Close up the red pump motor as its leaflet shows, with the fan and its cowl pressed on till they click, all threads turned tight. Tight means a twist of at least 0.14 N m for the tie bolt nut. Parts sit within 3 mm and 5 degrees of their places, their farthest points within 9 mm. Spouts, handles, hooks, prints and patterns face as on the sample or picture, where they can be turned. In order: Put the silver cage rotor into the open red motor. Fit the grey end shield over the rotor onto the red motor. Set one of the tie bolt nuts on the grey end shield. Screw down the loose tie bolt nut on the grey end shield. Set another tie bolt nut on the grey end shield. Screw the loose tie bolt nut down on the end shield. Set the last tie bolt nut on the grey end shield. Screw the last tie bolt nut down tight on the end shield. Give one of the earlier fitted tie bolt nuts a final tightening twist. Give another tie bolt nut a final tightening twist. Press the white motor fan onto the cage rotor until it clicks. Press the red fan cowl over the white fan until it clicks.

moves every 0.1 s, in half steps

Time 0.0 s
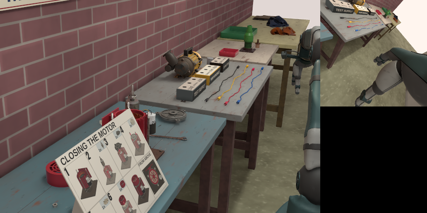C520 R634621641500600500522500598096t515488623i521606624m504606625e612563525

hold
R500496500
R500484500e500484500
R500468500e500466500
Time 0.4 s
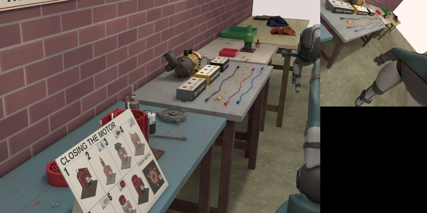C520 R634619641500600500522500598096t515488623i521606624m504606625e612562525

R500454500e500456500
R500446500e500456500
R500450500e500456500
R500456500e500456500
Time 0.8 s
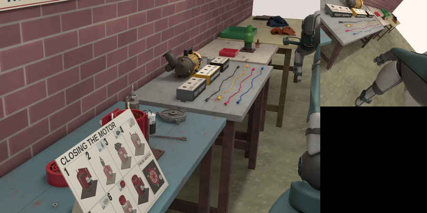C520 R634608641500600500522500598096t515488623i521606624m504606625e612552525

R500458500e500456500
R500456500e500456500
R500456500e500456500
R500462500e500456500
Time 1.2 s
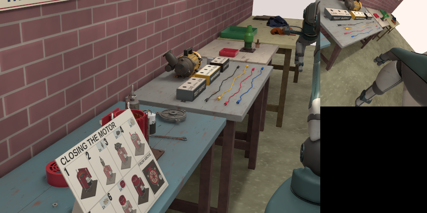C520 R634598641500600500522500598096t515488623i521606624m504606625e612543525

R500474500e500460500
hold
hold
hold
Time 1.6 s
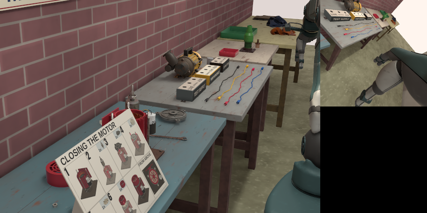C520 R634596641500600500522500598096t515488623i521606624m504606625e612538525

R500496500
hold
B501500500
B508500500
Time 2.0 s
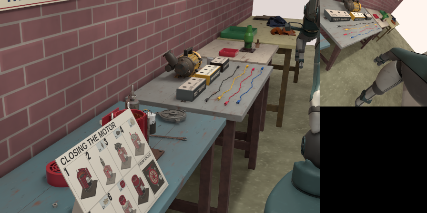C520 R634596641499600500522500598096t515488623i521606624m504606625e612538525

B521500500
B536500500
B548500500
B556500500
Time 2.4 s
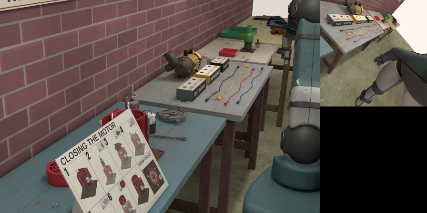C520 R620596650499600500522500598096t515488623i521606624m504606625e601538533

B560500500
B560500500
B558500500
B551500500
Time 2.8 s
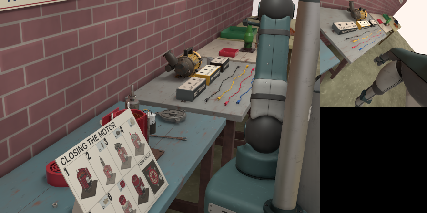C520 R601596663500600500522500598096t515488623i521606624m504606625e580538547

B541500501
B528500501
B514500500
hold
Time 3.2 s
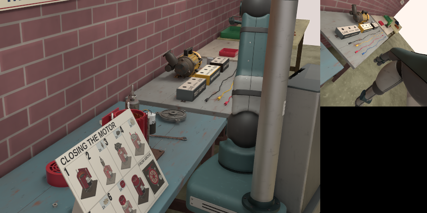C520 R590596670500600500522500598096t515488623i521606624m504606625e569538555

hold
hold
hold
hold
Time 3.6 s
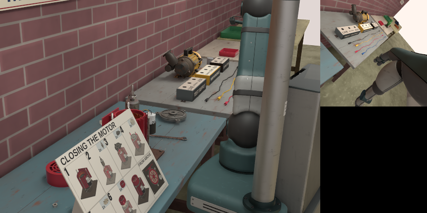C520 R590596670500600500522500598096t515488623i521606624m504606625e569538555

hold
hold
hold
Ri501500500m501500500
Ri502500500m502500500
Ri502500500
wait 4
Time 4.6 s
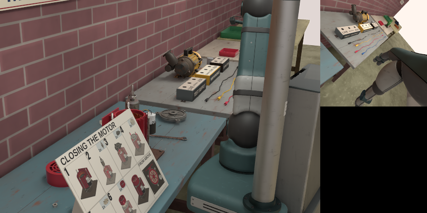C520 R590596670500600500522500598096t515488623i523606624m506606625e569538555

R470506498508494499500t500508501i500489501m500492500
R436514494520488497500t500511501i500485501m500488500
R412518490528484495500t500514501i501487500m500488500
R400520489529482496500t500512500i501489500m500488500
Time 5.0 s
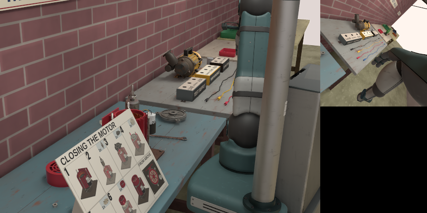C520 R579599669502599512515488598079t515499624i523591625m506595625e565534548

R394524491531480497500t500512500i500495500m501488500
R391524492533480499500t500505500i500495500m501489500
R391524492532480500500t500505500i500495500m500495500
R391524492530480502500t500501500i500499500m499500500
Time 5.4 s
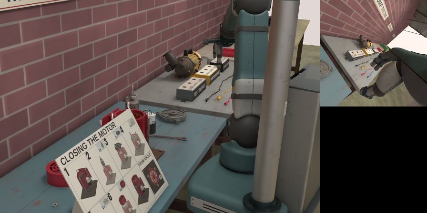C520 R557603668500594535500465594059t515509624i524584625m507583625e561532541

R390526494528480502500t500511499i500495500m500496499
R388526492523478502500t500503500i500498500m500498500
R387524494513478502500t500511499i499493499m500493499
R389524495503480502500t500497500i500501500m500501500
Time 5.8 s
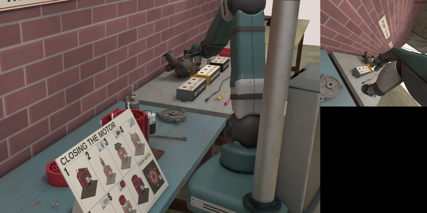C520 R534608668493587549487450586048t515516624i524579625m506580625e557532542

R389524498493480500500i500502500
R386522498482480497500
R386522498475480494500
R386522498470480491500
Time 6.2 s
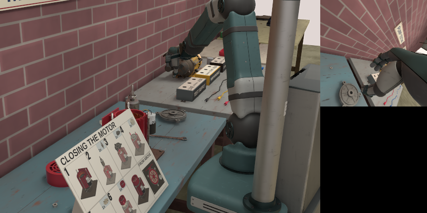C520 R511614667488592538473460588053t515513624i524581625m506581625e551535549

R388524500469480488500
R388524500469482488500
R388526500471484489500
R391528499472484488500
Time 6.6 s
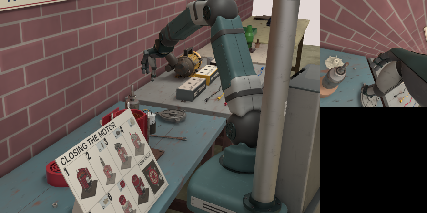C520 R488619666493599515459484590054t515513624i524581625m506581625e541542559

R408528499476486488500
R428526498481490489500
R461516497489494495500
R485506497
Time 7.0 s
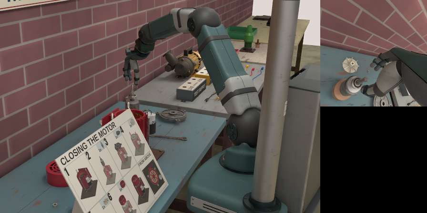C520 R473625666500600500451500587054t515513624i524581625m506581625e532551567

hold
hold
R501524498t500505500i500495500m500496500
R503548495
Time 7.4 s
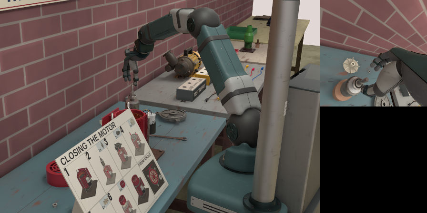C520 R473626665500600500451500587052t515513624i524580625m506581625e532551567

R505560493t500501500i500499500m500499500
R503562495t500504500i500499500m500499500
R501554498t500499500m500501500
R500542500t500505500i500497500m500498500
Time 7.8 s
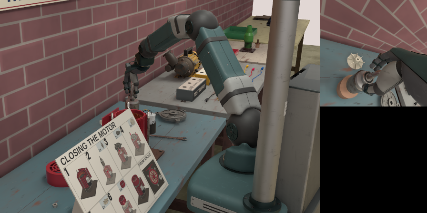C520 R473638664500600500451500587046t515517624i524578625m506578625e531553570

R501524498t500509499i500495500m500495500
Rt501513498i500493499m500493499
R500498500t500497500i500501500m500500501
Rt500496501i500496501m500496501
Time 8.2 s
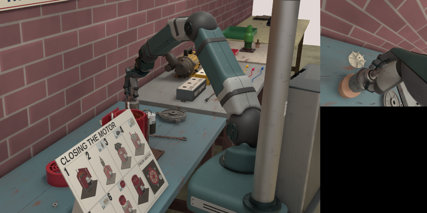C520 R474642664500600500451500587034t516523623i524572625m506573625e531554570

Ri500497501m500496501
Ri500495500m500495500
Ri500493500m500494500
Ri500494500m500494500
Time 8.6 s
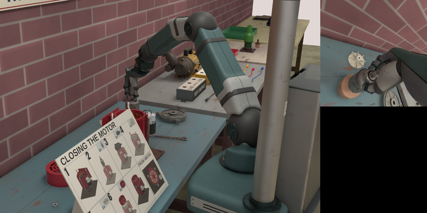C520 R473642664500600500451500587033t515520624i524567626m506568626e531554570

Ri500499500m500497500
Rt500505500i500498499m500498499
Rt500510498i499496498m500497498
Rt501514497i499493498m500494497
hold
Rt501510498i499493498
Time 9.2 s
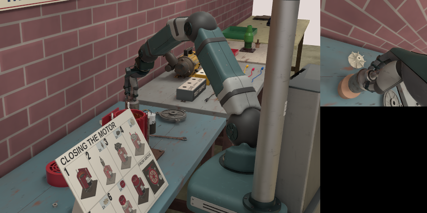C520 R473642664500600500451500587028t515524624i524567625m506567625e531554570

hold
hold
R501506498
R501512498
R501516498
